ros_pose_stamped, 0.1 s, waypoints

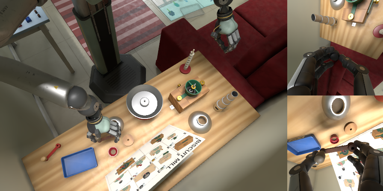R 542 -440 148, 35 -12 -93, 55 83 10, 91, tips 0 -53 145, 23 57 147, 0 56 146, -23 41 148. L 640 242 280, 53 0 -85, -85 5 -53, 21, tips 0 18 145, 23 -11 145, 0 -20 147, -23 -10 145. Base. Camera 741 -427 977, -26 28 -92, 70 72 2
right_pose: {position: {x: 0.5418, y: -0.4404, z: 0.1476}, orientation: {x: 0.291, y: 0.938, z: -0.007, w: 0.187}}
right_gripper: {position: 0.0911}
right_thumb: {thumb_x: 0.0000, thumb_y: -0.0532, thumb_z: 0.1452}
right_index: {index_x: 0.0230, index_y: 0.0567, index_z: 0.1467}
right_middle: {middle_x: 0.0000, middle_y: 0.0556, middle_z: 0.1463}
right_ring: {ring_x: -0.0230, ring_y: 0.0415, ring_z: 0.1476}
left_pose: {position: {x: 0.6402, y: 0.2424, z: 0.2804}, orientation: {x: -0.663, y: 0.696, z: -0.188, w: 0.199}}
left_gripper: {position: 0.0211}
left_thumb: {thumb_x: 0.0000, thumb_y: 0.0183, thumb_z: 0.1451}
left_index: {index_x: 0.0230, index_y: -0.0109, index_z: 0.1447}
left_middle: {middle_x: 0.0000, middle_y: -0.0205, middle_z: 0.1469}
left_ring: {ring_x: -0.0230, ring_y: -0.0103, ring_z: 0.1447}
base: {forward: 0.0000, left: 0.0000, turn_left: 0.000}

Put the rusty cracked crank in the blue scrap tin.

right_pose: {position: {x: 0.5254, y: -0.5459, z: 0.1060}, orientation: {x: 0.254, y: 0.963, z: -0.010, w: 0.089}}
right_gripper: {position: 0.0767}
right_thumb: {thumb_x: 0.0000, thumb_y: -0.0341, thumb_z: 0.1458}
right_index: {index_x: 0.0230, index_y: 0.0395, index_z: 0.1472}
right_middle: {middle_x: 0.0000, middle_y: 0.0374, middle_z: 0.1464}
right_ring: {ring_x: -0.0230, ring_y: 0.0411, ring_z: 0.1476}
left_pose: {position: {x: 0.6405, y: 0.2423, z: 0.2803}, orientation: {x: -0.668, y: 0.695, z: -0.184, w: 0.194}}
left_gripper: {position: 0.0059}
left_thumb: {thumb_x: 0.0000, thumb_y: 0.0100, thumb_z: 0.1420}
left_index: {index_x: 0.0230, index_y: -0.0094, index_z: 0.1439}
left_middle: {middle_x: 0.0000, middle_y: -0.0068, middle_z: 0.1425}
left_ring: {ring_x: -0.0230, ring_y: -0.0104, ring_z: 0.1446}
base: {forward: -0.0007, left: -0.0002, turn_left: 0.000}
